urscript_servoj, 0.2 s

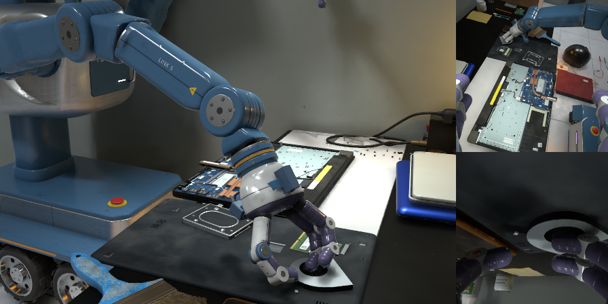R joints 107 16 39 -23 -29 -70, 814 -459 25, 57 -30 -77, 37 93 -8, 37, tips 0 -28 129, 12 26 129, -12 26 131. L joints 150 2 66 54 -82 5, 613 52 365, 9 -82 -57, -98 -18 11, 126, tips 0 75 145, 12 -74 147, -12 -74 147. Torso joints 188. Camera 936 -958 349, -40 86 -31, 91 42 -1
servoj([1.8695, 0.2855, 0.6843, -0.4064, -0.4978, -1.2290]) # right
rq_move(180) # right
set_thumb([0.000, -0.028, 0.129]) # right
set_index([0.012, 0.026, 0.129]) # right
set_middle([-0.012, 0.026, 0.131]) # right
servoj([2.6176, 0.0375, 1.1527, 0.9402, -1.4249, 0.0808]) # left
rq_move(0) # left
set_thumb([0.000, 0.075, 0.145]) # left
set_index([0.012, -0.074, 0.147]) # left
set_middle([-0.012, -0.074, 0.147]) # left
set_torso([0.188])

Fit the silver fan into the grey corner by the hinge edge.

servoj([1.8627, 0.2854, 0.6817, -0.4054, -0.4969, -1.2293]) # right
set_thumb([0.000, -0.029, 0.129]) # right
set_index([0.012, 0.027, 0.130]) # right
set_middle([-0.012, 0.027, 0.130]) # right
servoj([2.6147, 0.0367, 1.1492, 0.9404, -1.4258, 0.0822]) # left
